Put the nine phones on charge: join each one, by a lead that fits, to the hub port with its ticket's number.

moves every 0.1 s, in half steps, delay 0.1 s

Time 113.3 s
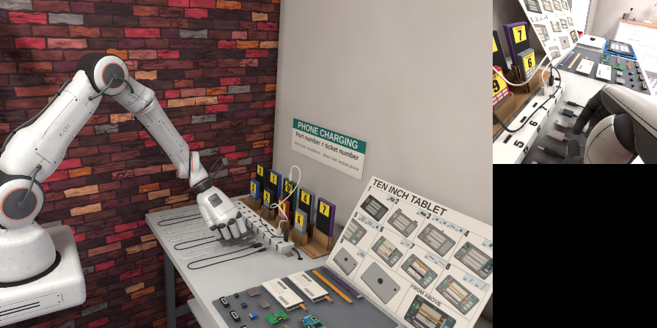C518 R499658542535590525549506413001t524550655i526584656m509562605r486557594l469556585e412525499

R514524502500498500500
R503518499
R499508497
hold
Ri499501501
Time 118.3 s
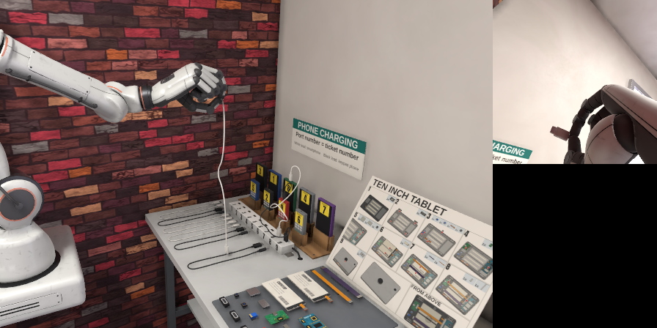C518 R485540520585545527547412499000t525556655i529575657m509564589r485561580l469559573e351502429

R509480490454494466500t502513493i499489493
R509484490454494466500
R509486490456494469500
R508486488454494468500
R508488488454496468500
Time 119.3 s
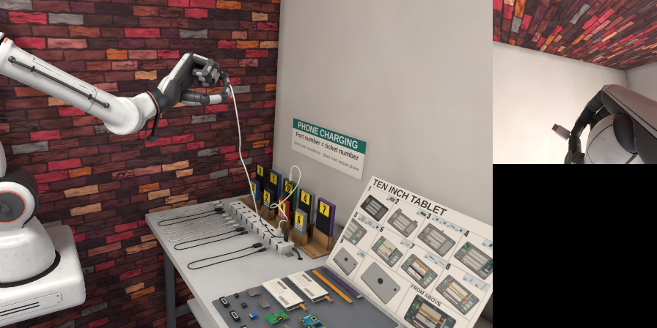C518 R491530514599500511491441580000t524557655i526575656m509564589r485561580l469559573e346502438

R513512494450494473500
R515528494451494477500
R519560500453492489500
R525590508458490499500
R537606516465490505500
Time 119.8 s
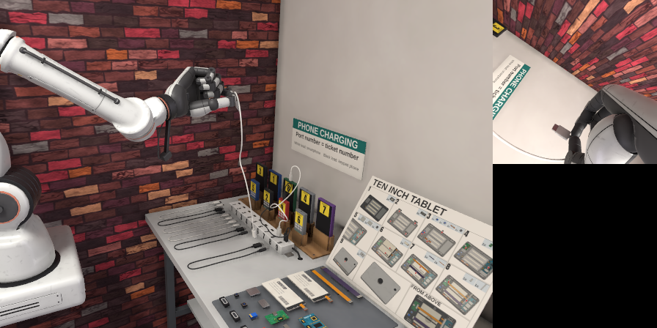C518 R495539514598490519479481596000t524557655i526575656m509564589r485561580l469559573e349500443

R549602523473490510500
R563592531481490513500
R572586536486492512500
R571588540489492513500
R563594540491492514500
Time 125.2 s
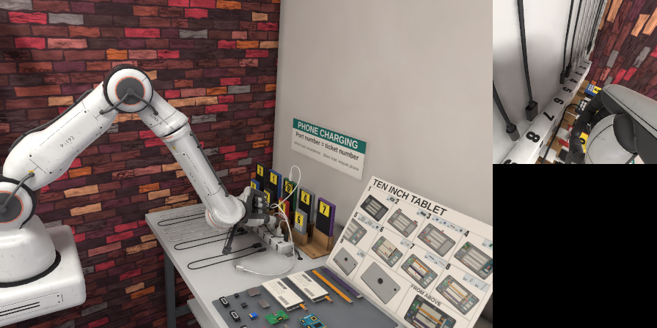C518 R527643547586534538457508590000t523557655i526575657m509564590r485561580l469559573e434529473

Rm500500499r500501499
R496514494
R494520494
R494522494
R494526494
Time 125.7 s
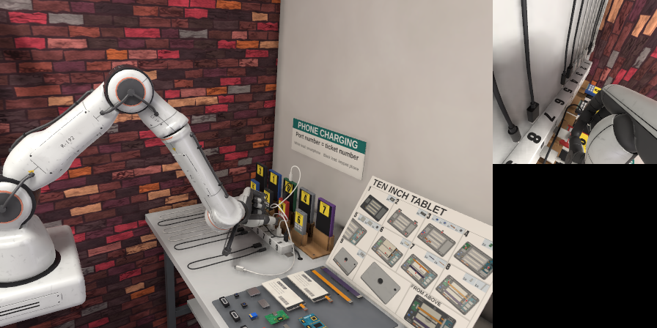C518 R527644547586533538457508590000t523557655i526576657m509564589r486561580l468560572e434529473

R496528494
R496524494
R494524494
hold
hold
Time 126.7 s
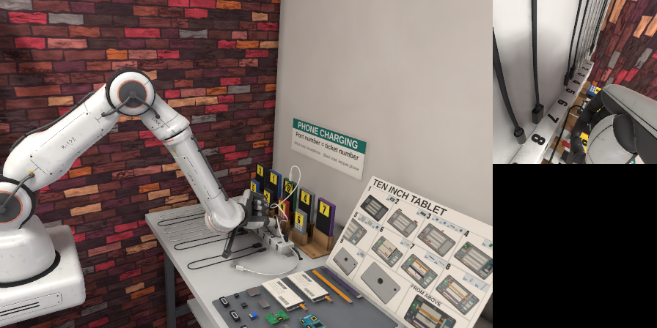C518 R527645547586533538457507590000t521558655i526576657m509564589r486561580l468560572e435530474

R499498497500500500500
R499496497t506521486i504480486m500500503r500499502l501499502
Rt504504495i501497495m500498509r500498504l502496505
Rt503491500i499509499m500496512r500497512l501498507
Rt502489500i498511500m500499509r500497510l500498505
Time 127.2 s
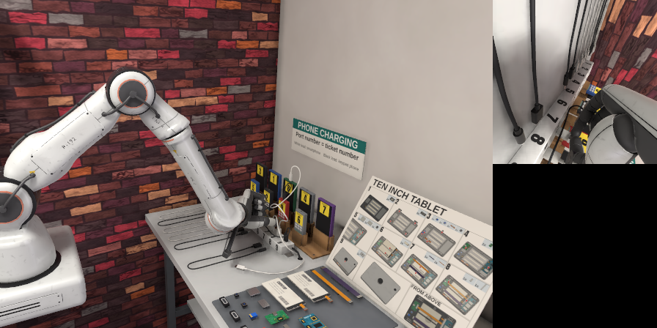C518 R527645547586533538457507590000t522557655i527576656m509563592r486560582l469558575e435530473

Rt501489501i498511502l500499503
Rt500496500i499504501m499500503r500500503l501500502
Rm499500503r500500502l501500502
Ri500499500m500500503l501500502
Rm500501502l500500503
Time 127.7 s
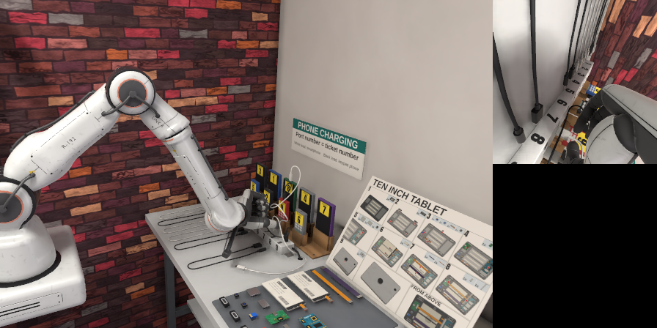C518 R527645547586533538457507590006t525547654i525587657m509561604r486557593l470556582e435530473

Rm500501502
Rl500500502
hold
R494496498
R478484491
R459470478501500503500
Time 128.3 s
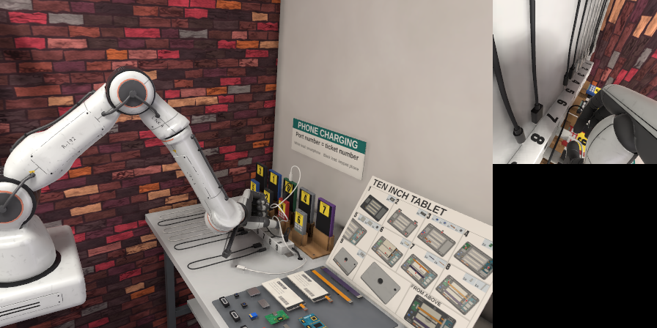C518 R527645547586533538457507590006t525547654i525587657m509562605r486557594l469556585e434530473

R447468457506502515500
R447474443514502528500
R458480436519504540500
R471488434520504549500
R490490440521502553500
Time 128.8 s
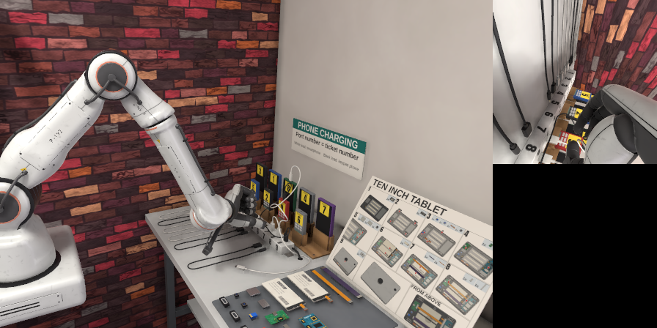C518 R514639535580545540459492591006t525547654i525587657m509562605r486557594l469556585e427520465

R507490447520498555500
R520488452517496556500
R526490454511494556500t499502500i500497500
R526488454505494556500t500503499i501497499m500500499
R525488456496492556500t501511496i502489495m500500496r500500497l501500497
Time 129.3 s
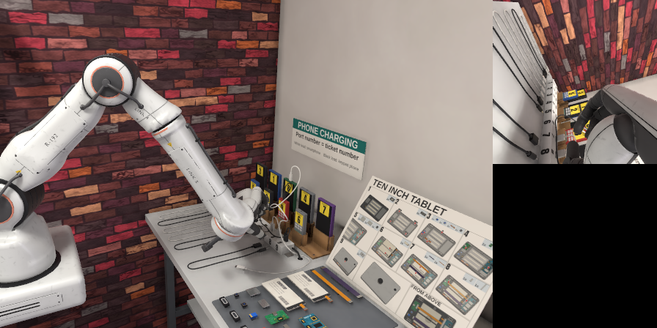C518 R515637521544574551472457586004t524548654i525586657m509562605r486557594l469556585e434524453

R526488454488494555500t500501500i500497499m500501500r500499500l501500500
R523490455481494553500t501507497i501492497m500500498r500500498l501500498
R516494457475498551500t499495503i499505503m500500503r500500502l500500502
R509504459472502548500
R499514458469504544500
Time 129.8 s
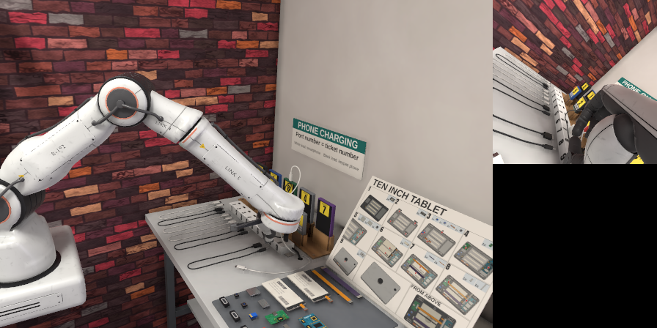C518 R518636509504591541488459590000t525554652i526578654m509561603r486557592l470556583e441532451

R493522456467506544500
R489526456463510543500
R486530458462512538500
R488538467467510529500
R490544478477508520500
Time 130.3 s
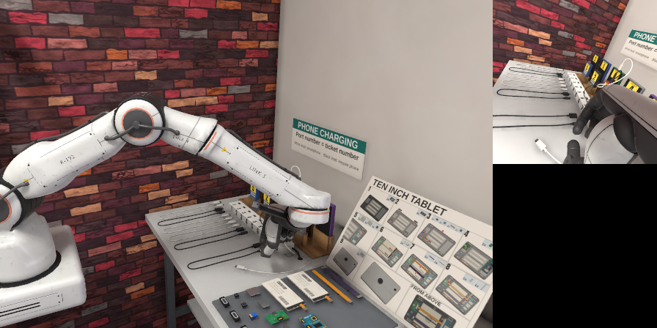C518 R515644494464593511507491599002t524549655i526584657m509562606r486557594l470556585e449544451

R495530490489504509500
R497508497496502501500
hold
hold
hold
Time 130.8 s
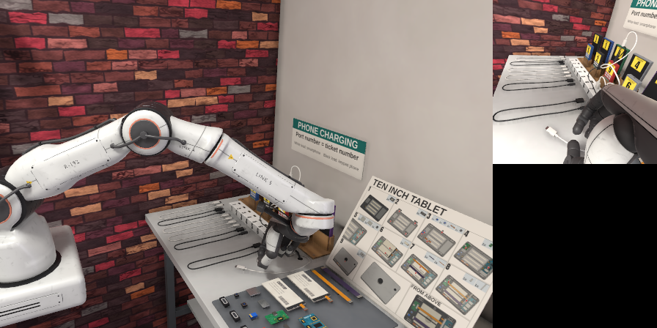C518 R514649492459591504511500599002t524549655i526584657m509562606r486557594l470556585e450546452

hold
R496500501
R495500503
hold
hold
hold
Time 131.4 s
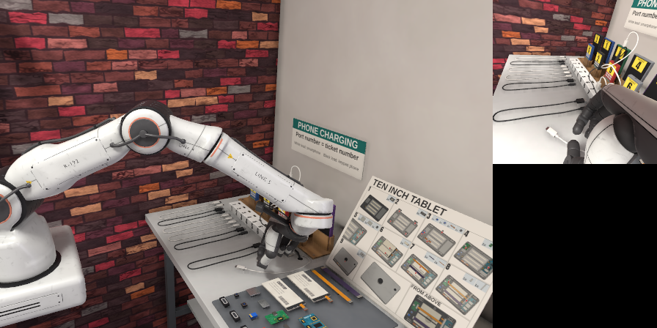C518 R513650492459591504510500599002t524549655i526584657m509562606r486557594l470556585e449546452

R482518509501516503500
R465536518501534504500
R455546521497538501500
R460544519494534498500
R475536511495520496500
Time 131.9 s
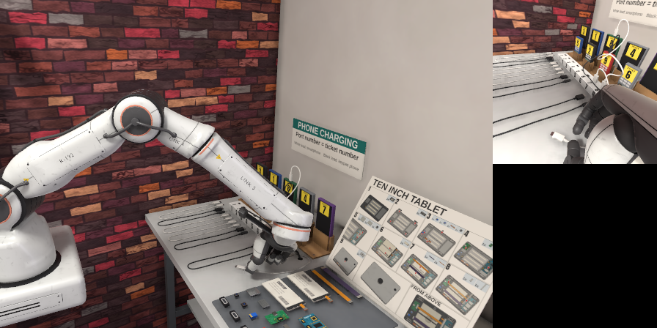C518 R506658496459590513532501595002t524549655i526584657m509562606r486557594l470556585e446540452

R491526503t500505500i500497500
R500512500t500507500i500495500
R498504499i500495500
Rt500504500i501495500
Rt500503500i501495500
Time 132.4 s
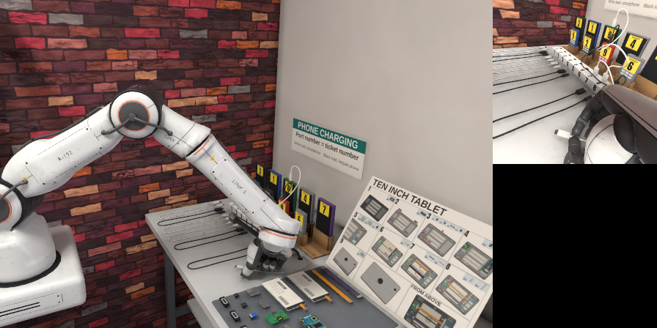C518 R505662497461591514537502593000t525556655i526579657m509561605r486557594l470556585e445538452

Rt500503500i501495500
Rt500500499i500498499
Rt500505497i500495497m500500497r500501497l501500497
Rt501511495i502489494m500499495r500500496
Rt501512494i502488494r500500496l501501496
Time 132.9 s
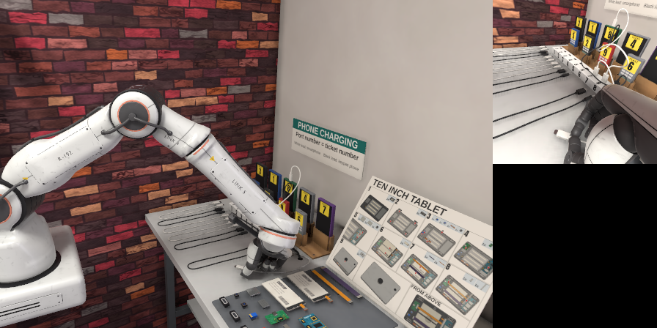C518 R505662497461591514537502593000t525557654i526576656m509562604r486557592l470556583e445538452

Rm500500495r500500496l501501496
Rm500500495r500500496
Rr500501496l500501497
Rm500500496r500501496l500501497
R498500499m500500496r500501496l500501497
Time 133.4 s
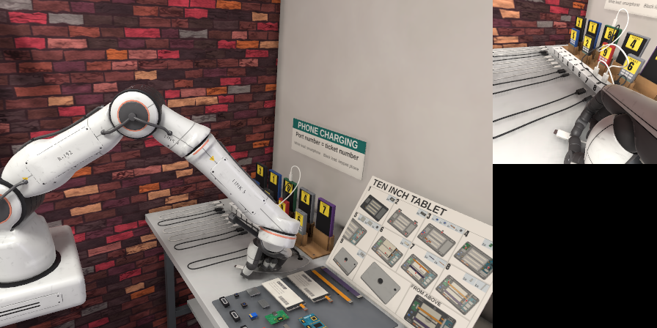C518 R505662497461591514537502593000t525557654i526576657m509561596r486558585l470558577e445537452

R498492499m500500496r499501496l500501497
R498480499m500501496r499501496l500501497
R498464499t501510495i502490495l500501497
R498458499t501507497i501494497m500502498r500502498l500501498
R498472499t501506497i501495497m500502498
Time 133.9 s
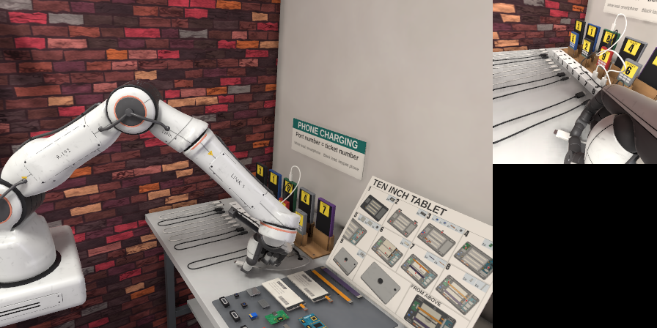C518 R505657497461591514538502593000t525557655i526576657m509562590r486559580l469559573e443535452

R498490499r500502499
Rt501507496i502493496
Rt500506497i501494497
R499490502501498498500
R506444508506492481500
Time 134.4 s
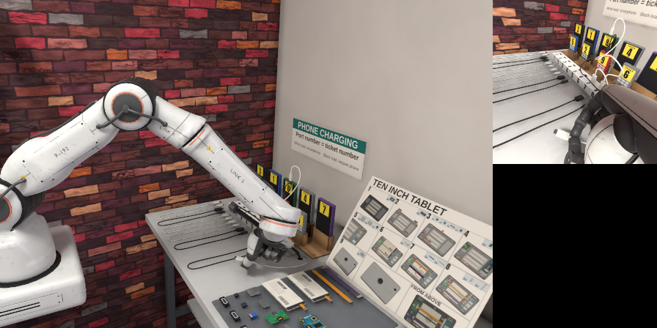C518 R505655497461591513537502593000t524557655i526576657m509564589r486561579l469560572e442533452

R514396515512486464500t501506497
R517370518513484454500t501507497
R517374520512484451500t501508496i501493496
R520382521510484451500t502509495i502492495
R526390523510482449500t502510495i502491495
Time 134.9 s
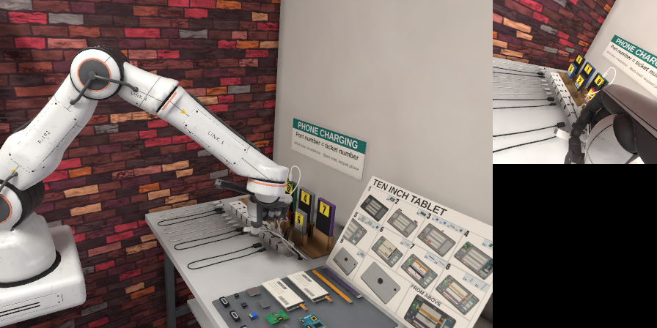C518 R511628502495598519522482596000t524557655i526576657m509564589r486561579l469560572e427518452

R533410528509480446500t502512494i502489494
R542430533509480446500t502513493
R551452536507480446500
R559468538505480445500i502488493
R565482540503480444500
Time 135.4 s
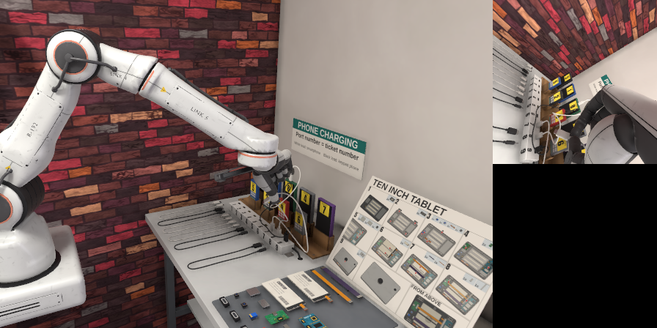C518 R525607511539588529492472596000t524557655i526576657m509564589r486561579l469560572e417511453

R569492541502482444500
R570496544498484442500
R570496544496488442500
R574500545497490444500
R576508546495490452500
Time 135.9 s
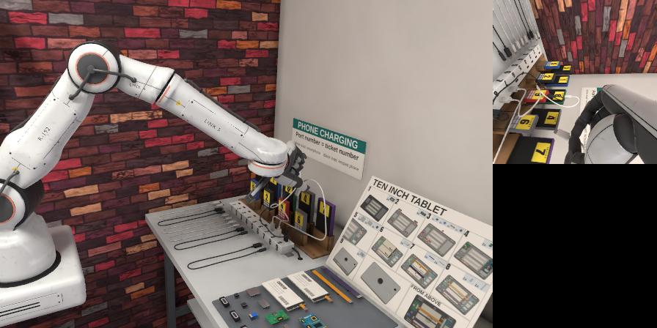C518 R546603523573558536465486593000t524557655i526576657m509564589r486561579l469560572e424516456

R572516543495492463500
R563520538499496472500
R555524531500498481500
R544524525500498487500
R525516514
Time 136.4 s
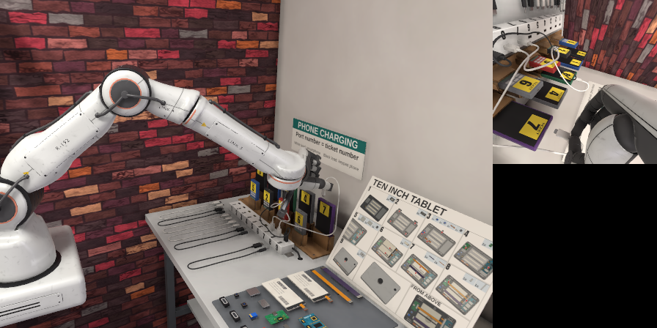C518 R566607535584537539458500591000t524557655i526576657m509564589r486561579l469560572e438531462

R505506504501500496500
hold
Rt502509495i502492495
Rt501506497i501495497
hold
hold
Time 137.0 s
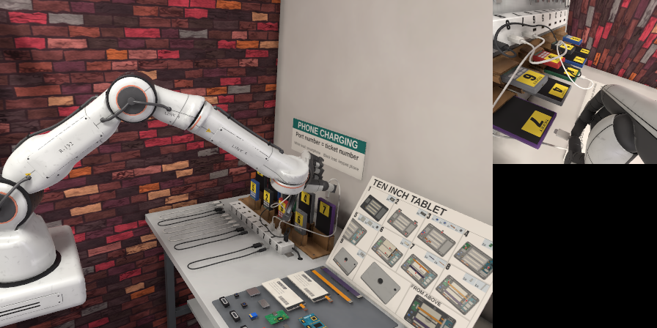C518 R567608535585536539458500591000t524557655i526576657m509564589r486561579l469560572e439532463

R501498498
hold
hold
hold
R496506501501512498500
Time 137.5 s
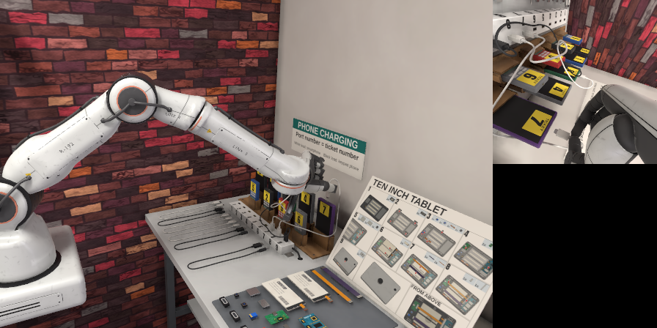C518 R568608535585536539458500591000t524557655i526576657m509564589r486561579l469560572e439532463

R494514500503522497500
R493514502501518496500t501507497i501494497
R496508499t501508496i501493496
R496506499t501507496i501494497
R497506497
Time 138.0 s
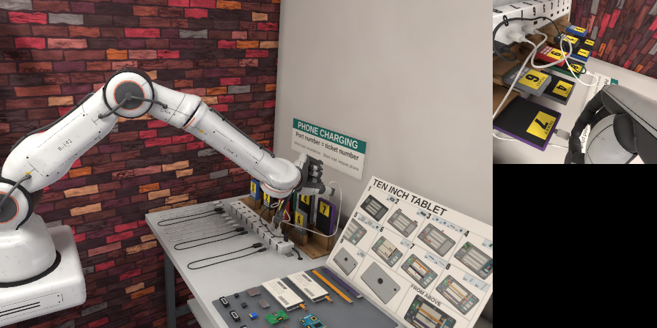C518 R567611535589534530468500595000t524557655i526576657m509564589r486561579l469560572e437530465

Rt501508496i501493496
Rt502509495i502492495
Rt502510495i502490495
Rt502512494i502489494
Ri502488493
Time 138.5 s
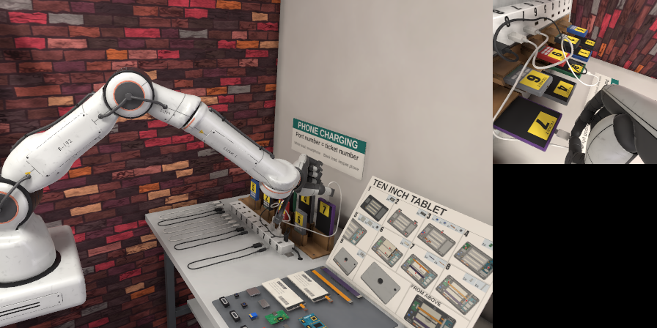C518 R567611535589534530468500595000t523557655i526576657m509564589r486561579l469560572e437530465

Rt503516491i503485491m500500501l501499501
R498504499t505525485i505477485m500500502r500500501
R498506499t506530480i506473480m500500501
R499508497i505472480r499500500
R499510497t507530480i506472479r499501499l500500499
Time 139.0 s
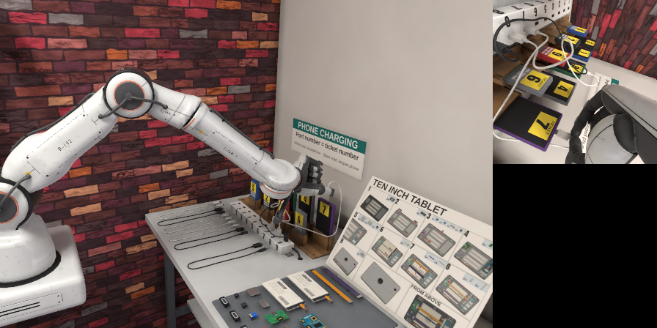C518 R567611535589534530468500595000t523557655i527576657m509564590r486560580l469559573e437530465

R499512497m500500499
R496516499
R497520497
R497522497
R497522497
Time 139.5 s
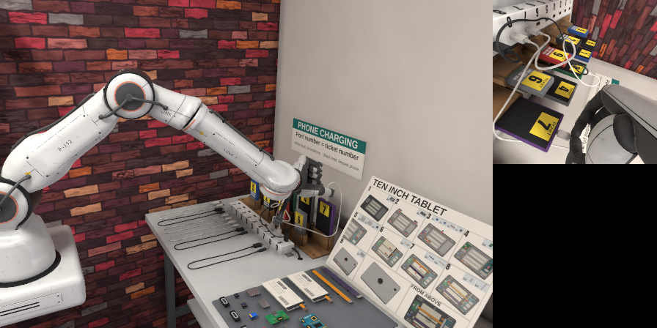C518 R567612535589533530468500595000t522557655i526576657m510564589r485561580l469559572e438530465

R497524497
R497528497
R495532496
hold
hold
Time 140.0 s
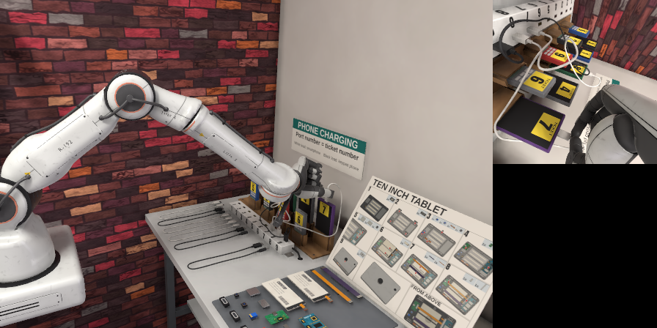C518 R567613535590532530468500595000t522557655i526576657m510564589r485561580l469559572e438531465

hold
R496516499499500502500
R496502499500500500500i506472480
R498498499t506521486i505480486m500500503r500499502l501499502
Rt503504495i501496495m500499506r501495505l501497508
Rt502492500i499509499m499498513r500497512l501498507
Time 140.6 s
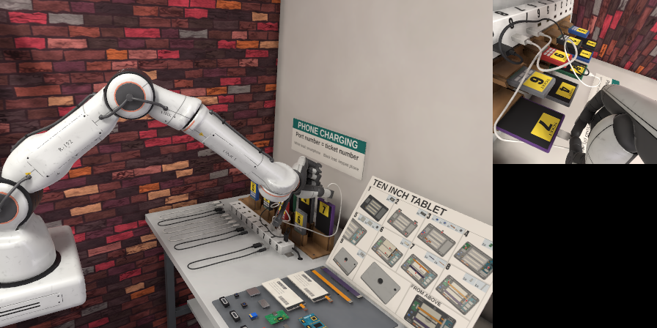C518 R567613535590533530468500595000t522557655i526576657m510564590r485561580l469559573e437530465

Rt502490500i499511500m499499507r500498510l501498509
Rt501489501i498511502
Rt500495500i499504501m500500503r500500503
Rt500499500m500500503r500500502l501500502
Rt500501500i500499500m500500503
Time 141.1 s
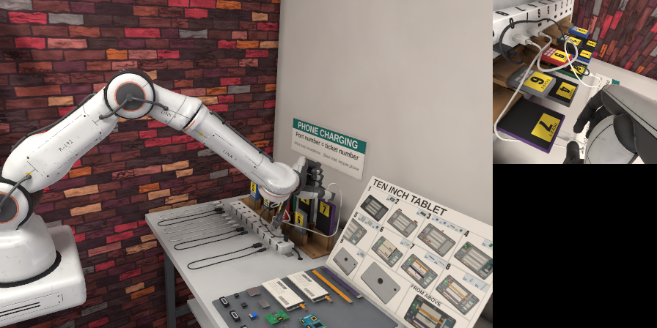C518 R567613535590533530468500595007t524546654i525587657m509562601r486557593l470555584e438530465

Rm500500503
Rm500500503
hold
hold
R475484492
R449470483502502501500
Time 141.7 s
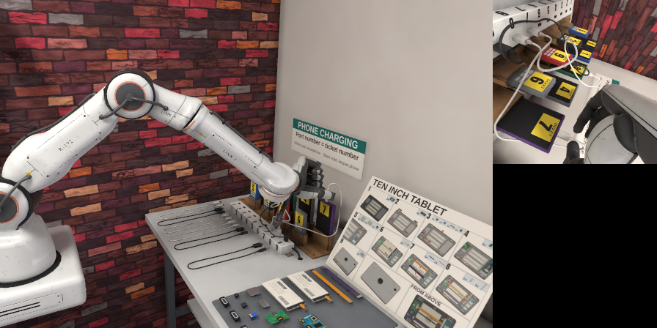C518 R566613534590533530468500595006t524547654i525587657m509562605r486557594l470555585e436529464

R425466473508508509500
R412478467515516520500
R401490461523526526500
R399500461528532530500
R410510466532536531500
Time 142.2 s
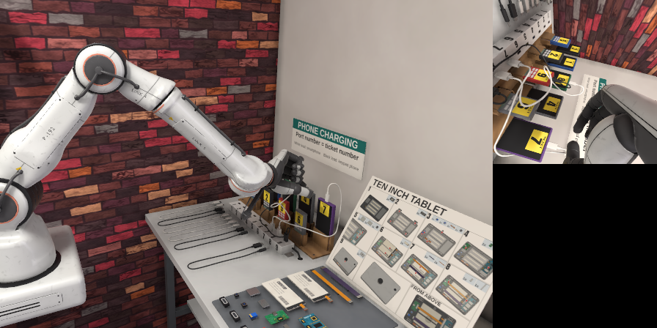C518 R544608526588542522484483597006t524547654i525587657m509562605r486557594l470555585e418512461

R428516476532536531500
R440524483532538530500
R446526484532540530500
R447530487532540530500
R449528488531542527500
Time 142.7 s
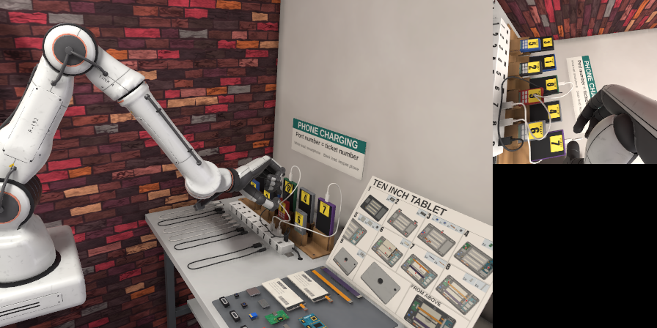C518 R526614519578562509526455585006t524547654i525587657m509562605r486557594l470555585e408507462

R447530487529542526500
R446530486531542527500
R444532484530544525500
R446532486528544524500
R449534490528544524500
